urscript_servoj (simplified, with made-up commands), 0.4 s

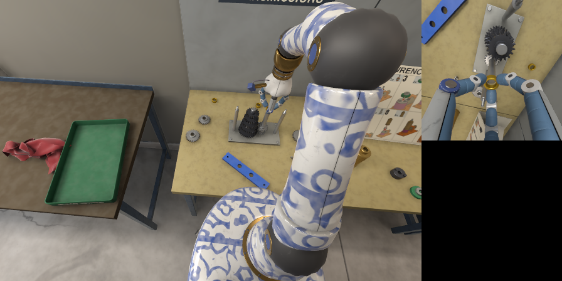R joints -6 26 -7 102 4 53 9, 514 3 871, -2 -1 -100, 98 -20 -1, 20, tips 0 -18 147, 15 9 146, -16 9 147. Torso joints 445. Base. Camera 7 159 1453, 50 6 -86, 12 -99 0
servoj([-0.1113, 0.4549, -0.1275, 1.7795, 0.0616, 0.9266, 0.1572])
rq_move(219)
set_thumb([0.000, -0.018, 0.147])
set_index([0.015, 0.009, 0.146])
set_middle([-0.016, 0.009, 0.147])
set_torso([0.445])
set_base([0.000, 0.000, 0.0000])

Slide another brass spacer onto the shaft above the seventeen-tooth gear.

servoj([-0.1063, 0.5181, -0.1202, 1.8125, 0.0716, 0.8301, 0.1511])
rq_move(246)
set_thumb([0.000, -0.009, 0.143])
set_index([0.005, 0.003, 0.141])
set_middle([-0.005, 0.002, 0.141])
set_base([0.000, 0.000, -0.0002])
